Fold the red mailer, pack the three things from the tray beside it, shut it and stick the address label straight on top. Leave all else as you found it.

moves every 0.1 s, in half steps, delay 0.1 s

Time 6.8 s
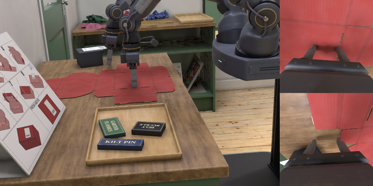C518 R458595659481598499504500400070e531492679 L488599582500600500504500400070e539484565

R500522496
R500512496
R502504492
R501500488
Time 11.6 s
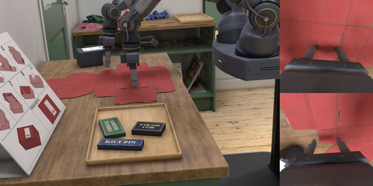C518 R459593641485599500504500400070e529494668 L488599582500600500504500400070e539484565

R501516592501500490500
R501522554
R501526518
R500522498500500500500
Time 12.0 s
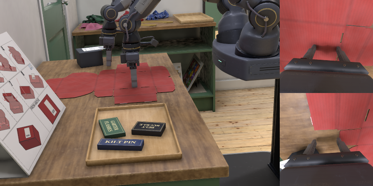C518 R458597659491600500504500400070e528497678 L488599582500600500504500400070e539484564

R500514498
R500506498
hold
hold
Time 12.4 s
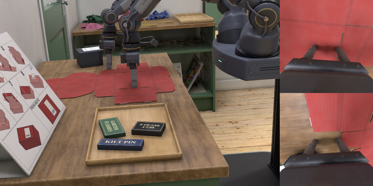C518 R458600658491600500504500400070e527499678 L488599582500600500504500400070e539484565

R502500494
R501500490
R501500486
R501496486
R501484488
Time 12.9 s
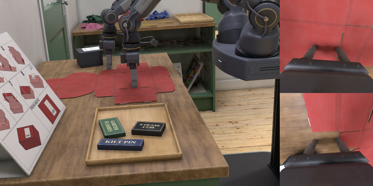C518 R458600657491600500504500400070e527499677 L488599582500600500504500400070e539484565

R501472488
R503460484e508484504
R503454478
R502452470
